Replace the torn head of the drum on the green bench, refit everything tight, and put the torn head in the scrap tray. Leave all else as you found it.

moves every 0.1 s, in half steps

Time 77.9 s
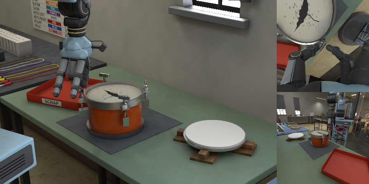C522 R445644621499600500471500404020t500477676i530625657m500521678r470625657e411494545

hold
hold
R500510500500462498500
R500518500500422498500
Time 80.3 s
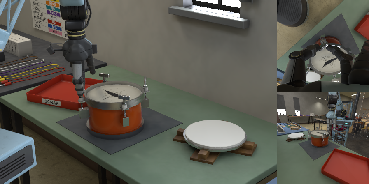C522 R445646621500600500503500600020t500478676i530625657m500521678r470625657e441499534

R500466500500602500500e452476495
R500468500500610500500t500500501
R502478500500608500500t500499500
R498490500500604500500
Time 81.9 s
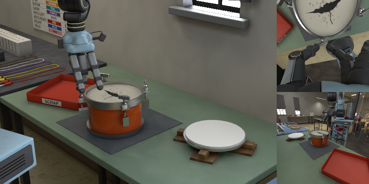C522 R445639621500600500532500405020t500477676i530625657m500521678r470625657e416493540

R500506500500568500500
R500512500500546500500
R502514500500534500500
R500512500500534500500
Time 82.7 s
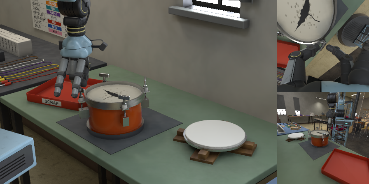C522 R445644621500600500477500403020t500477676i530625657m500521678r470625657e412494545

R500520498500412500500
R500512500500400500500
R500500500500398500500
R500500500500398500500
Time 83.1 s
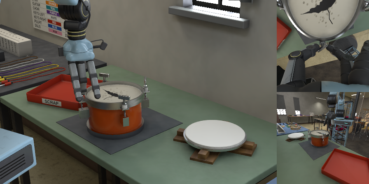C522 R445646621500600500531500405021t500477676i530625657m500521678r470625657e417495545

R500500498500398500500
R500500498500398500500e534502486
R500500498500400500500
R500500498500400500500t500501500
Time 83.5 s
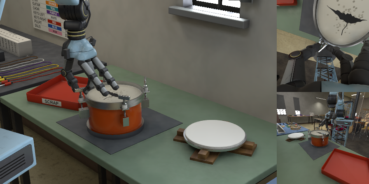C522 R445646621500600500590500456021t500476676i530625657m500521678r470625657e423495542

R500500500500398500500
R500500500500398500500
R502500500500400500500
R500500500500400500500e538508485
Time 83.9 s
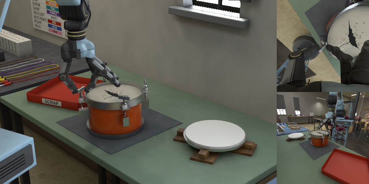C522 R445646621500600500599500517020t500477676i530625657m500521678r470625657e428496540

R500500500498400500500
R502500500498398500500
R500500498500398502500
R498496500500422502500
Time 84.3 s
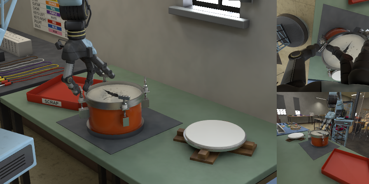C522 R445646621500600500557500582020t500477676i530625657m500521678r470625657e435498537

R502482500500488500500
R501472504500548500500
R502466510500570500500e473486495
R508470521500570500500
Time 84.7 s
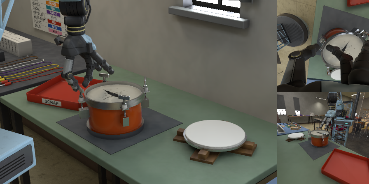C522 R445642622500600500567500574020t500477676i530625657m500521678r470625657e433496536

R519478535500578500500
R519486545500590500500
R521494549500596500500
R524500551500598500500
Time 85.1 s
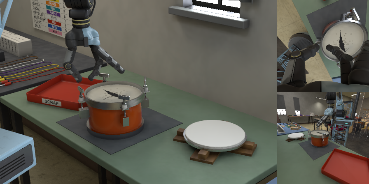C522 R449638630500600500597500524020t500477676i530625657m500521678r470625657e430497541

R524504551500598500500
R522502553502598500500e492520544
R522502551502598498500e492520542
R524502551500598498500
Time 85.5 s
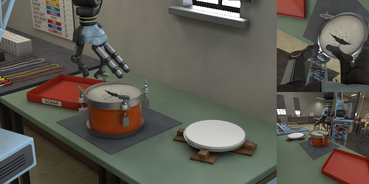C522 R453639639499600500594501465020t500477676i530625657m500521678r470625657e428501550

R522502551500598500500
R522504553502598500500
R522502551502600500500
R522502551500600498500
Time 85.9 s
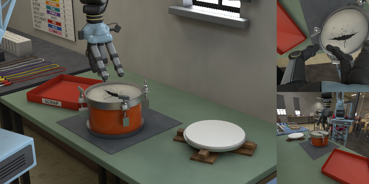C522 R458640650499600500542500409020t500477676i530625657m500521678r470625657e425506560

R524504551500598498500e484528548
R520504543500582498500
R516502532502562500500e483518532
R505498517502532500500e481508518
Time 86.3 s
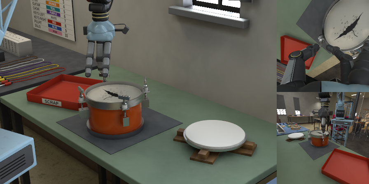C522 R462640659500600499485499401020t500477676i530625657m500521678r470625657e422511569

R501500506
hold
hold
R500502498
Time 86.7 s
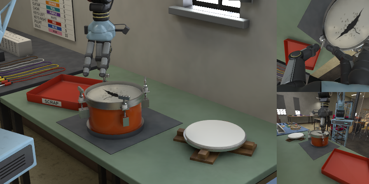C522 R463640660500600500481500402020t500477676i530625657m500521678r470625657e421511570

R500514498500494500500
R502528500500480500500
R502534500500450500500
R500530500500420500500
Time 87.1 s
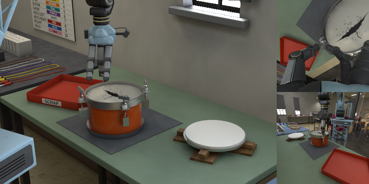C522 R463645660500600500496500400020t500477676i530625657m500521678r470625657e423513571

R500518498500404500500
R500510500500400500500e542504486
R500502500500400500500e543502482
R500500498500398500500
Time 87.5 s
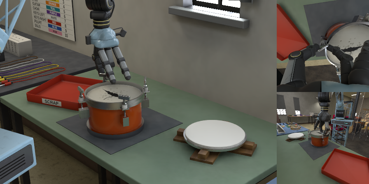C522 R463647660500600500553500415022t500477676i530625657m500522678r470625657e430514569

R500500498500398500500
R498500498500398500500
R500500498500398502500t500502500
R500500498500398502500e543508482
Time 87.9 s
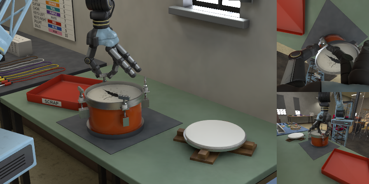C522 R463647660500600500595500469022t500476676i530625657m500521678r470625657e437515566

R502500498500400500500
R500500498500400500500m500498499
R500500498500400500500m500499500e544514484
R502500498498398500500t500502499
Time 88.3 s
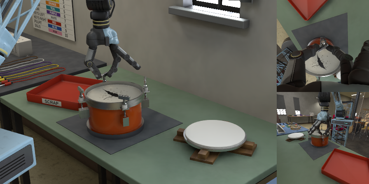C522 R462647660500600500589500546021t500477676i530625657m500521678r470625657e445517563

R502500498500398500500
R502500500500400500500
R502500500500400500500e544518486
R502500500498400500500
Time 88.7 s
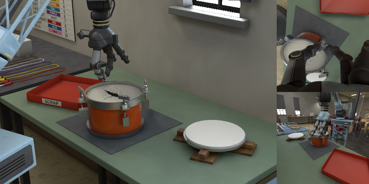C522 R462647660500600500538500593020t500477676i530625657m500521678r470625657e453520560

R502500500500408500500
R502490500500470500500
R500476500500544500500e481484497
R498466500500592500500e460472503
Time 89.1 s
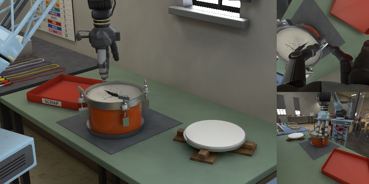C522 R463645660500600500515500599019t500478676i530625657m500520678r470625657e456520558

R498466500500604500500e454470502
R500474500500604500500t500499501e454474506
R500486500500602500500
R500496500500602500500
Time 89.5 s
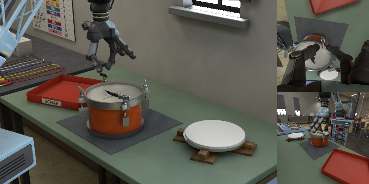C522 R463640660500600500576500565020t500477676i530625657m500520678r470625657e447515559

R500500500500602500500
R498500500500602500500
R500500500500602500500e466490512
R500500500500602500500
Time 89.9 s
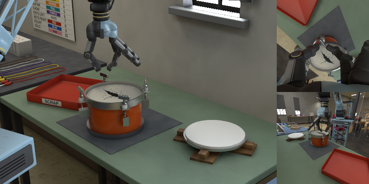C522 R462640660500600500600500499020t500477676i530625657m500520678r470625657e439513562

R500500500500602500500
R500500500500602500500
R498500500500602498500
R502500500500602498500e466496512
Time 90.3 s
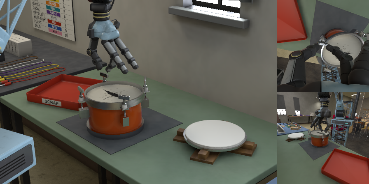C522 R463640660499600500575500434020t500477676i530625657m500520678r470625657e432511565

R500498500500600498500
R502498498500600500500
R498504500500602500500
R498520500500602500500
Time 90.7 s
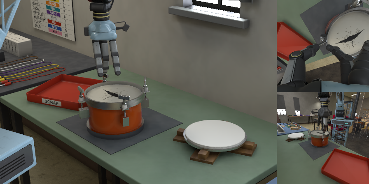C522 R463640659500600500514500401020t500477676i530625657m500520678r470625657e425511568

R500532500500584500500
R502534500500516500500e505512513
R500528500500444500500e530510498
R502516498500404500500e541506488
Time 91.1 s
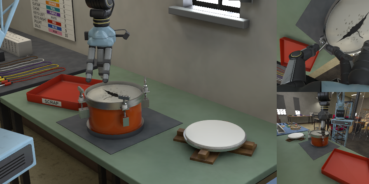C522 R462646660500600500488500401020t500477676i530625657m500520678r470625657e424513571

R500506500500396500500e540504485
R500500500500396500500t500501499
R500500500500396500500
R500500498500396500500
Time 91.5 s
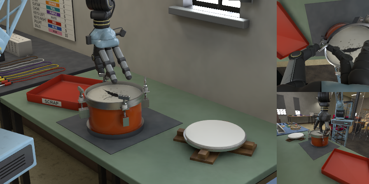C522 R463647660500600500556500417021t500477676i530625657m500521678r470625657e432514568

R500500498500396500500e541504482
R500500498500396500500m500500499
R500500498500396500500
R500500498500396500500
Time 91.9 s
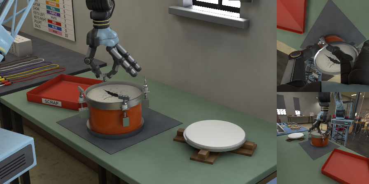C522 R462647660500600500599500484021t500476676i530625657m500521678r470625657e439515565

R500500498500398502500e545512481
R502500498500398502500m500499500
R504500499500396500500t500503499i500499501m500496499r500499500
R502500500500396500500t500506498i500496503m500491497r500497503e544516484
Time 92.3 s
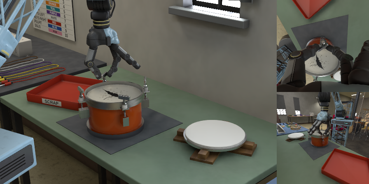C522 R462647660500600500589500545021t500477676i530625657m500521678r470625657e447517562

R502500500500396500500t500509497i500493506m500488496r500493506
R502500498500398500500t500507498i500493506m500491497r500492506
R500498500500398500500i500492506m500496499r500492506e542520486
R498498500498400500500t500503500i500492506m500500501r500492506
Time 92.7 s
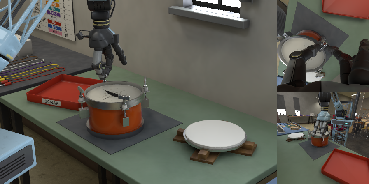C522 R463647660500600500529500596011t500481675i530617664m500515676r470616664e456521558

R500494500498436500500t500501500i500493505m500501501r500492505
R500482500500510500500i500495504r500492505
R498472500500572500500t500499500i500498501m500501500r500497502e469476500
R500466500500600500500t500501500i500503498r500504498e458470502
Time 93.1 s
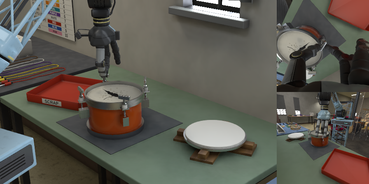C522 R463644660500600500524500597012t500481675i530610669m500516677r470608669e456520558

R500470500500604500500t500496501i500509493m500504501r500517487e456472504
R500480500500604500500i500512491r500515489
R498492500500602500500i500510492r500511491
R500498500500602500500i500507494
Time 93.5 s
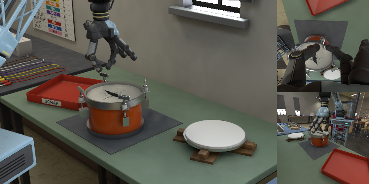C522 R462640660500600500582500557018t500478676i530621660m500520678r470623658e447515559

R500500500500602500500
R500500500502602500500i500502498e465488510
R500500500502602500500
R500500500500602500500i500502498
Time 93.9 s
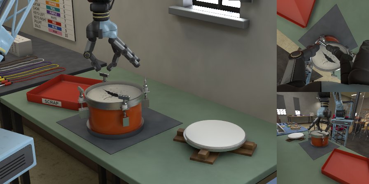C522 R463640660500600500599500490019t500477676i530623659m500520678r470624657e440513562

R500498500500602500500
R498500500500600500500i500503497e464494515
R500498500500600500500
R500500500500602500500
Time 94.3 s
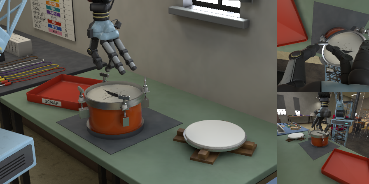C522 R463640659499600500569501428019t500477676i530622659m500520678r470624657e432511565

R500500500500602498500e464496515
R500502498498602498500
R500512500500602500500
R500526500500602500500
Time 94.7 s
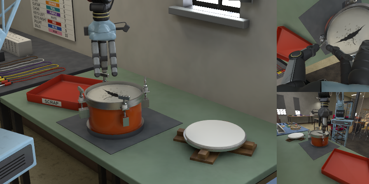C522 R463641660500600500505500400019t500477676i530622659m500520678r470624657e425511568

R498528500500576500500
R500514500500538500500
hold
hold
